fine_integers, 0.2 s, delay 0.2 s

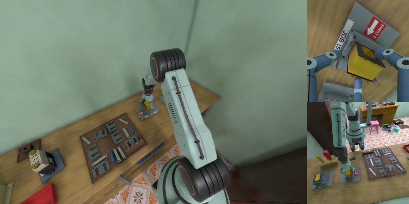R 541 -140 95, 9 -1 -100, 99 -7 9, 72, tips 0 -44 147, 38 22 147, -39 22 147. Base. Camera 34 164 768, 55 -39 -73, -58 -82 0
54148,-13978,9477,22496,20943,833,7233,0,-4382,14660,3827,2211,14685,-3854,2218,14704,0,0,0

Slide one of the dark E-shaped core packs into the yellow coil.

53771,-12493,13036,23273,20188,767,3899,0,-2567,14675,2261,1329,14698,-2186,1336,14717,-2,-4,0
